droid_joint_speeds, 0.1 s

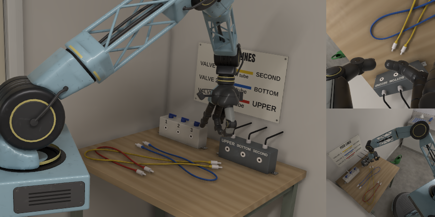R joints -6 49 36 86 -37 62 -32, 724 328 148, -2 -12 -99, 10 99 -12, 17, tips 0 -22 158, 30 123 158, 0 19 160, -30 123 158. Torso joints 594. Base. Camera 12 -928 629, 35 90 -27, 94 -34 6

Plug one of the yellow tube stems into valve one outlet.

[0.01, 0.08, 0.01, 0.01, 0.10, -0.33, 0.21, 0.89, 0.000, 0.000, 0.000, 0.000, 0.000, 0.000, 0.000, 0.000, 0.000, 0.000, 0.000, 0.000, 0.000, 0.000, 0.000, 0.00]
